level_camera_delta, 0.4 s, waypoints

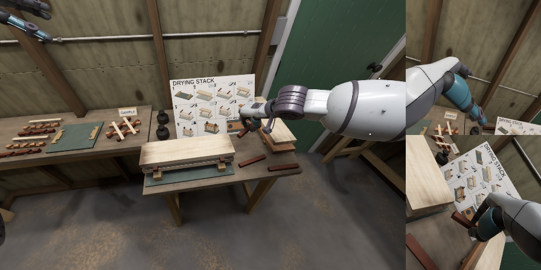R 208 474 503, 17 96 22, -65 -6 76, 3, tips 21 42 153, 24 75 155, 9 56 79. L -419 84 489, 68 52 52, 45 26 -85, 119, tips 21 14 152, 30 -130 154, 6 -130 154. Base. Camera 1465, 0 72 69, 100 0 0

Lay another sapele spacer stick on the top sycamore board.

R453470461499447500497t501511496i501488497m500499501 L500500500500500500500i500500500m500500500 B500500500
